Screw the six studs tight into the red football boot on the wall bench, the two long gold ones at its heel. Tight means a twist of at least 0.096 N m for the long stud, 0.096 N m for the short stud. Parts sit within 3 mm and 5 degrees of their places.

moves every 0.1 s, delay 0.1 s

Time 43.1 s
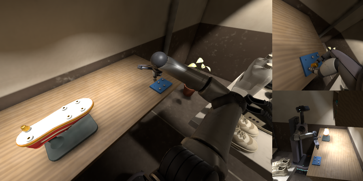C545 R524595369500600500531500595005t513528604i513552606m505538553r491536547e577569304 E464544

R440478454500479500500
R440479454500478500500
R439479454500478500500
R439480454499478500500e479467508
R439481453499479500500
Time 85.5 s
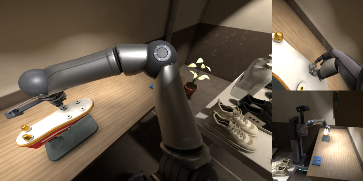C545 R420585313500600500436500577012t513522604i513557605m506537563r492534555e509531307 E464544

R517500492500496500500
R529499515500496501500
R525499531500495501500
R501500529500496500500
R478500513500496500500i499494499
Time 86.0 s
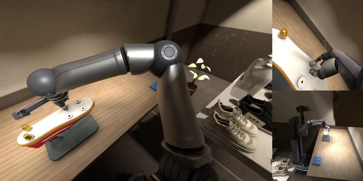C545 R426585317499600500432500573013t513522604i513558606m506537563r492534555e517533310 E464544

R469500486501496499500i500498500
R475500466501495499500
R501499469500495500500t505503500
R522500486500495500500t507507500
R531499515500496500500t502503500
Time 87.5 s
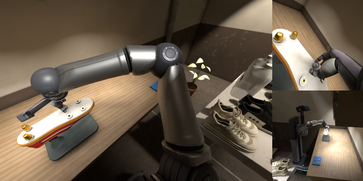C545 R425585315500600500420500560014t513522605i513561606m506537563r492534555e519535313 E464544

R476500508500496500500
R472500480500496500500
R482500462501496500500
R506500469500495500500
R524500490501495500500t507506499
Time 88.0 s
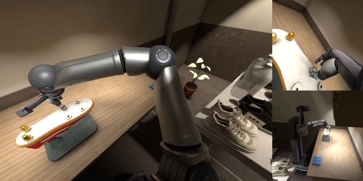C545 R419585311500600500416500555014t511520605i513556605m506537563r492534555e513535311 E464544

R527500520500496500500t502502499
R516499537500496500500
R492500528500496499500t499500500
R475500506500496500500i500494499
R474500477500495500500i500498500
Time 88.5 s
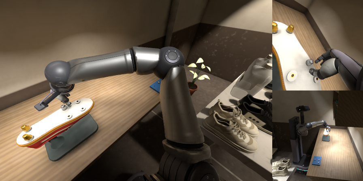C545 R422585318500600500413500550012t513522604i513557605m506537563r492534555e518538314 E464544

R486500461500496500500
R509500470500495500500i500501500
R525500492500496500500t508506500
R525499522500496500500t502502500
R513500538500496500500
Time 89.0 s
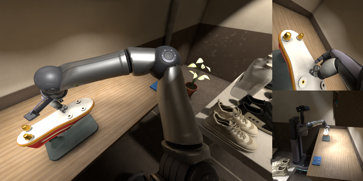C545 R424585312500600500410500544013t513523604i513559606m506537563r492534555e520537314 E464544

R490500528500496500500i499498500
R475501505500496500500i499494499
R476500475500495500500
R489499459501495500500i500499500
R511499471500495500500
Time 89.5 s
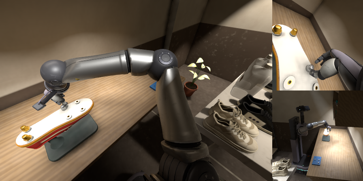C545 R419585313500600500408500539017t507517605i512556605m506537563r492534555e516539314 E464544

R526499495500496500500t506506499
R523500525500496500500t502502500
R509500539500496500500
R487501526500496500500
R474501502500496500500i500494499
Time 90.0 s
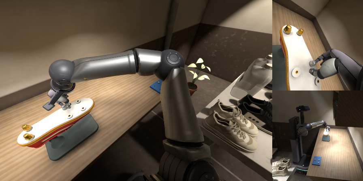C545 R424585318500600500406500534012t513523605i513558606m506537563r492534555e521541317 E464544

R478500472500495500500
R493499458501495500500i500499500
R514499472500495500500
R526499498500496500500t506506499i500501500
R520499527500496500500t501502500
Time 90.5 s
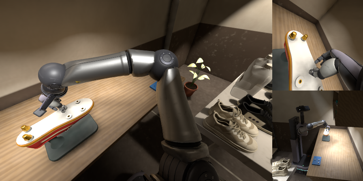C545 R423585310500600500404500528012t513522605i513556605m506537563r492534555e520540316 E464544

R507500539500496500500
R494501525500496499500i499498500
R491503503500496499500
R492500487
hold
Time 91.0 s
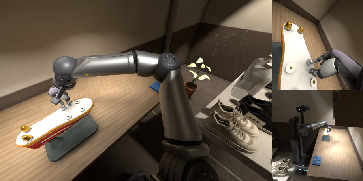C545 R423585316500600500402500522012t513523605i513557606m506537563r492534555e520543317 E464544

hold
hold
R499500499
hold
Rt499505500i500494500
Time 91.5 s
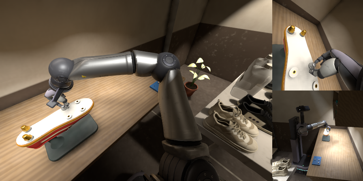C545 R423585315500600500402500522011t513523605i513557606m506537563r492534555e520543317 E464544

R499501498t499506500
R498502499t500506500i501493500
Rt500502499i500497499
Rt501512496i502487496m500500499r500500499
Rt503523491i504478491m500500497r500500498
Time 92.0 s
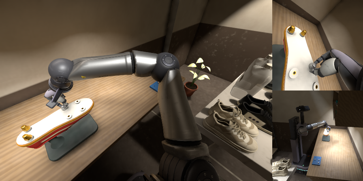C545 R422586315500600500402500522006t512525605i513551606m506537563r492534555e519543318 E464544

R499500499500502500500t504530486i506473486
R499500498500515500500m500500497r500500498
R499500498500529500500m500500497r500500498
R499500498500541500500t503528487i505474487r500500498
R499500499500547500500m500500497r500500498
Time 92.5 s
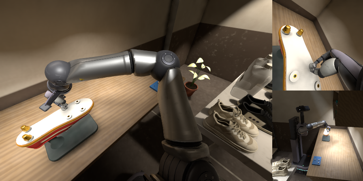C545 R422586315500600500410500543004t510527604i513550605m506537558r492534552e518538315 E464544

R500500499500550500500
R500499499501550500500t509528488m500500497r500500498
R500499500501547500500
R501499500501543500500t514528488m500500498r500500498
R501499500501536501500
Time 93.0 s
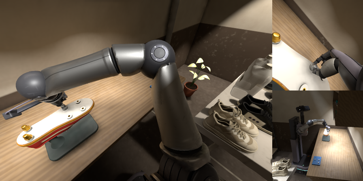C545 R422586315500600500452501588002t503529603i515548605m506537554r492534549e508530305 E464544

R501499499501529500500t517528487m500501498r500501498
R501499499500522500500
R501499499500517500500t519528487
R501499499500513500500
R502499499500510500500t521528487r499501499e492497492
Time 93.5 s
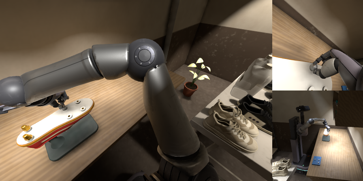C545 R422586315500600500481500598001t503529603i515548605m506538553r492535547e502528300 E464544

R501499499500507500500
Rt522529486i503477488
hold
hold
hold
R501498498t513515496i501488495
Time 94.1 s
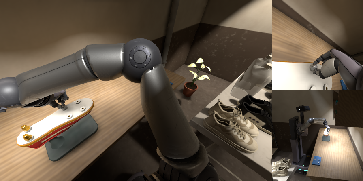C545 R422586315500600500487500599002t503528603i515548605m506538553r491536546e500527299 E464544

Rt500501500i501500500
R501497498t500498500i500501500
R501496499t500497500i499503500
R501493499t501496500i499503500
R502488499t504492500i499507499m500499502r500499502
R505479502500502500500t507492501i499510500m500499506r500499504
R511472507500504500500t507494501i498508500m500498506r501499504
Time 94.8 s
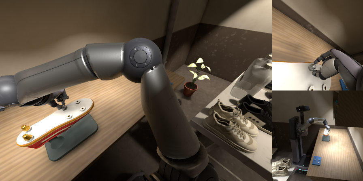C545 R422584315500600500487500599011t504522603i515555605m506538553r491535547e501527298 E464544

R526473518500508500500t506498501i498504500m499499506r501499505
R542479529500510500500t504500501i499500500m499500504r500500505
R555489537500511500500m500500503r500499504
R561497542500512500500t502500500m500500502r500500503
R563504543500512499500
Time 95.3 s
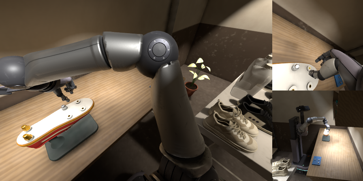C545 R435575324499600500498500600017t511518605i513560605m505536561r491534554e514524302 E464544

R564509544500512499500
R563512543500512499500
R563514543500512500500
R563515543500512500500
R563516542500512500500
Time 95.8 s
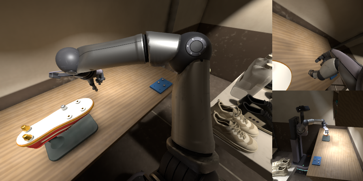C545 R459579341500600500514500599017t512518604i513560605m505536562r492534555e534528307 E464544

R562517542500512499500
R562518542500513499500
R561519542500513499500
R561520542500513500500
R561521542500512500500
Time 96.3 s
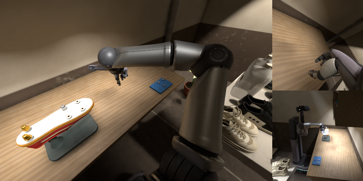C545 R484586357500600500530500595017t512518604i513560605m505536562r492534555e550536309 E464544

R561522542501512500500
R561523542501512499500
R561523542501512499500
R561524542500512499500
R561525542500512499500
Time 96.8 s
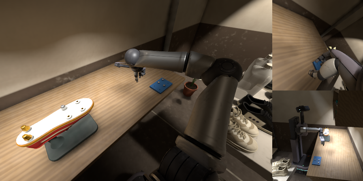C545 R507595373500600500545500589017t512518604i513560605m505536562r492534555e561546309 E464544

R561526541500512499500
R559527540500512499500
R557528539501512500500
R552528536501512500500
R544526530501511500500
